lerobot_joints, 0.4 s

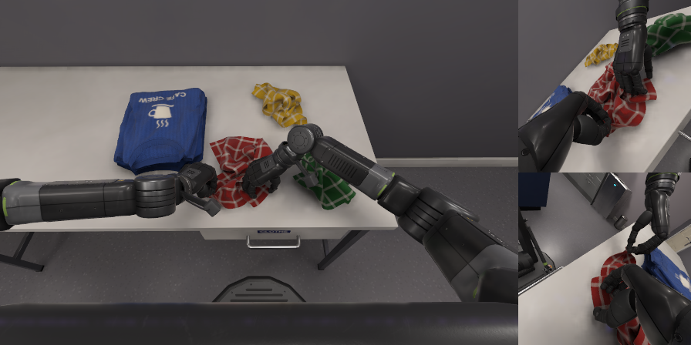R joints 42 22 -60 82 79 -70 -62, 395 -10 840, -1 2 -100, -24 97 2, 36, tips 15 22 124, 21 72 125, 4 72 125, -13 73 122, -28 75 109. L joints 59 53 -97 127 14 -60 76, 368 136 893, 7 -3 -100, -94 33 -7, 0, tips 15 -45 122, 21 -54 125, 4 -54 124, -12 -50 121, -28 -52 109. Torso joints 391. Base. Head 0 57. Camera 62 1 1469, 54 0 -84, 0 -100 0
{"right_j1.pos": 42.1, "right_j2.pos": 21.9, "right_j3.pos": -60.4, "right_j4.pos": 82.4, "right_j5.pos": 79.2, "right_j6.pos": -69.5, "right_j7.pos": -61.7, "right_grip.pos": 37, "right_thumb_x.pos": 15.2, "right_thumb_y.pos": 21.5, "right_thumb_z.pos": 124.3, "right_index_x.pos": 20.9, "right_index_y.pos": 72.3, "right_index_z.pos": 125.3, "right_middle_x.pos": 4.2, "right_middle_y.pos": 72.1, "right_middle_z.pos": 125.1, "right_ring_x.pos": -12.5, "right_ring_y.pos": 72.7, "right_ring_z.pos": 121.7, "right_little_x.pos": -27.9, "right_little_y.pos": 75.1, "right_little_z.pos": 109.4, "left_j1.pos": 58.7, "left_j2.pos": 53.1, "left_j3.pos": -97.1, "left_j4.pos": 127.1, "left_j5.pos": 13.9, "left_j6.pos": -60.4, "left_j7.pos": 75.6, "left_grip.pos": 0, "left_thumb_x.pos": 15.4, "left_thumb_y.pos": -45.0, "left_thumb_z.pos": 121.9, "left_index_x.pos": 20.7, "left_index_y.pos": -54.1, "left_index_z.pos": 125.0, "left_middle_x.pos": 3.7, "left_middle_y.pos": -53.5, "left_middle_z.pos": 124.4, "left_ring_x.pos": -12.4, "left_ring_y.pos": -50.0, "left_ring_z.pos": 121.5, "left_little_x.pos": -28.0, "left_little_y.pos": -51.9, "left_little_z.pos": 109.1, "t1.pos": 391.0, "forward.pos": 0.0, "left.pos": 0.0, "turn_left.pos": 0.0, "pan.pos": -0.1, "tilt.pos": 57.3}

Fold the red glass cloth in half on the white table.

{"right_j1.pos": 41.5, "right_j2.pos": 21.5, "right_j3.pos": -60.6, "right_j4.pos": 80.9, "right_j5.pos": 79.0, "right_j6.pos": -68.8, "right_j7.pos": -62.9, "right_grip.pos": 37, "right_thumb_x.pos": 15.3, "right_thumb_y.pos": 21.7, "right_thumb_z.pos": 124.3, "right_index_x.pos": 20.9, "right_index_y.pos": 72.8, "right_index_z.pos": 125.3, "right_middle_x.pos": 4.1, "right_middle_y.pos": 72.9, "right_middle_z.pos": 125.2, "right_ring_x.pos": -12.6, "right_ring_y.pos": 73.4, "right_ring_z.pos": 121.7, "right_little_x.pos": -27.8, "right_little_y.pos": 75.7, "right_little_z.pos": 109.4, "left_j1.pos": 58.7, "left_j2.pos": 53.1, "left_j3.pos": -97.1, "left_j4.pos": 127.0, "left_j5.pos": 14.0, "left_j6.pos": -60.3, "left_j7.pos": 75.5, "left_grip.pos": 0, "left_thumb_x.pos": 16.7, "left_thumb_y.pos": -51.8, "left_thumb_z.pos": 119.1, "left_index_x.pos": 20.0, "left_index_y.pos": -47.9, "left_index_z.pos": 122.7, "left_middle_x.pos": 4.6, "left_middle_y.pos": -52.2, "left_middle_z.pos": 124.2, "left_ring_x.pos": -12.4, "left_ring_y.pos": -49.9, "left_ring_z.pos": 121.5, "left_little_x.pos": -27.8, "left_little_y.pos": -52.8, "left_little_z.pos": 109.1, "t1.pos": 391.0, "forward.pos": 0.1, "left.pos": 0.1, "turn_left.pos": 0.0, "pan.pos": -0.1, "tilt.pos": 57.2}
